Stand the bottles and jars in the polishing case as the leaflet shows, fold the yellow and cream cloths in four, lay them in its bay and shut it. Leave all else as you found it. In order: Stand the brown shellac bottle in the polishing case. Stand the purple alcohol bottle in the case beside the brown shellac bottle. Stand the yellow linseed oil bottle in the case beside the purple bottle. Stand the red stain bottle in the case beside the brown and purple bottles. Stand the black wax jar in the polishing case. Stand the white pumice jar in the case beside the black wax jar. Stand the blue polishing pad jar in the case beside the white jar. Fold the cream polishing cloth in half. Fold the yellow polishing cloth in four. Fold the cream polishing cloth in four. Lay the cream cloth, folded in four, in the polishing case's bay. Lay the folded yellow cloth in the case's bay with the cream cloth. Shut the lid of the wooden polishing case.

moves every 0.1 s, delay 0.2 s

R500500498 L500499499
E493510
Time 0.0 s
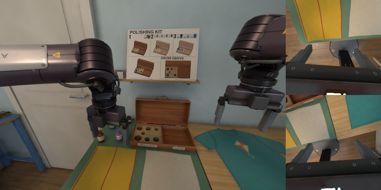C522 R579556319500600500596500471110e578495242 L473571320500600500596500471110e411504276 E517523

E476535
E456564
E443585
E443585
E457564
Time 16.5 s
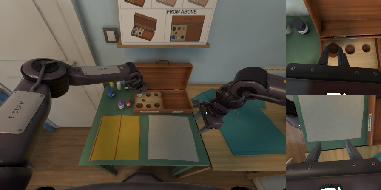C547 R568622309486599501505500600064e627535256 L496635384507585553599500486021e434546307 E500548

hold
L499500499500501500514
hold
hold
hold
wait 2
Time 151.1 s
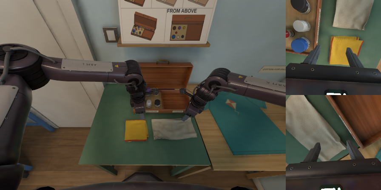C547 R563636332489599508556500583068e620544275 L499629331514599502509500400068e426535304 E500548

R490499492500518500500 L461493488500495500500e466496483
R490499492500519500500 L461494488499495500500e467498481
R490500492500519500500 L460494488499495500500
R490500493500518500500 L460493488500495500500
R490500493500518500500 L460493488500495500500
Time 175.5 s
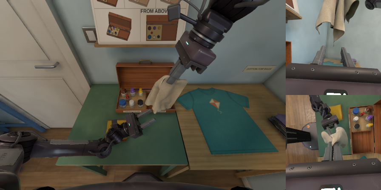C547 R522553313462593500500500600002e608505266 L514605315584453527531500405040e397591273 E500548

hold
hold
hold
hold
hold
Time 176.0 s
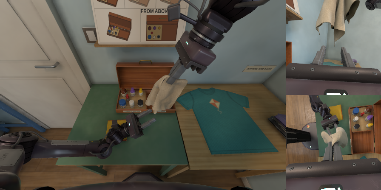C547 R522553313462593500500500600002e608505266 L514605315584453528532500405040e398592273 E500548

hold
hold
hold
hold
hold
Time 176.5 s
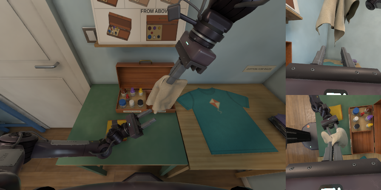C547 R522554313462593500500500600002e608505266 L514605315584453528532500405040e398592273 E500548

hold
hold
hold
L506495501
L513491502
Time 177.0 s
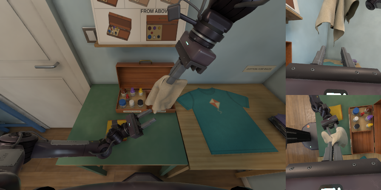C547 R522554313462593500500500600002e608505266 L514605315584453528532500405040e398592273 E500548

L516489503
L515489504
L514489503
L512491502
L507494500
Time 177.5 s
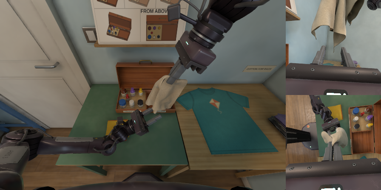C547 R522554313462593500500500600002e608505266 L521600317584453528532500405040e401592276 E500548

hold
hold
L499500499500500500480
hold
L500499499
hold
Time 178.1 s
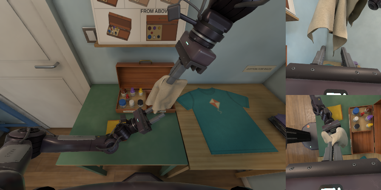C547 R522553313462593500500500600002e608505266 L523599318584453528532500405040e402592277 E500548

hold
hold
L500500499500500500480
hold
L500499499
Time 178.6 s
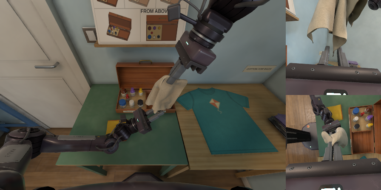C547 R522553313462593500500500600002e608505266 L523598318584453528532500405020e402592277 E500548

hold
hold
hold
hold
hold
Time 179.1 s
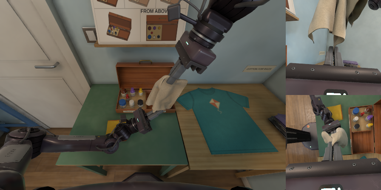C547 R522554313462593500500500600002e608505266 L523598318584453528532500405002e402592278 E500548

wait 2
R503503500500501500500 L498499501499502503500
R507506501500502500500 L495498503499504507500
R509507502500502501500 L493496505499505511500
R509507503500502501500 L491496506498506514500e481466505
R511508503500502500500 L489496506498507515500e480462504
R513510503501503500500 L489496506498508515500
